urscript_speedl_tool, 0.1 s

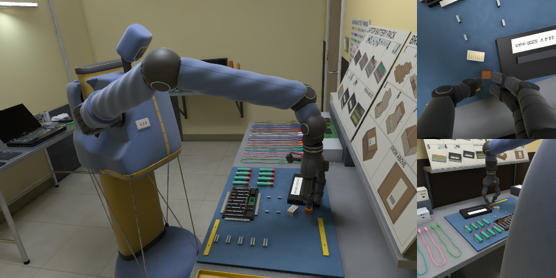R 285 589 865, 0 100 2, 61 -1 79, 14, tips 0 -19 176, 15 17 178, -15 17 178. Base. Camera 1454, -4 36 93, 99 10 0

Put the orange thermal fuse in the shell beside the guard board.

speedl(in_tool([-0.001, 0.000, 0.024, -0.01, -0.03, -0.05]), a=5)
rq_move(232)
set_thumb([0.000, 0.000, 0.000])
set_index([0.000, 0.000, 0.000])
set_middle([0.000, 0.000, 0.000])
set_base([0.000, 0.000, 0.00])
